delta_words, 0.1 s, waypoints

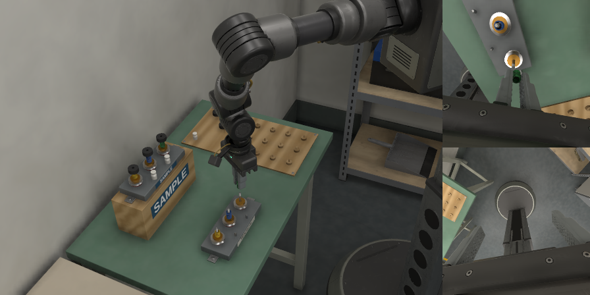R 557 646 1511, 0 100 0, 93 0 37, 110. L -3 1023 1074, 0 100 1, -51 -1 86, 13. Base. Camera 1125, -3 64 77, 100 5 0

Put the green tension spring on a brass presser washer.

R left 1 away 1 L down 5 near 7 tipaway 0 close 3 B501500500
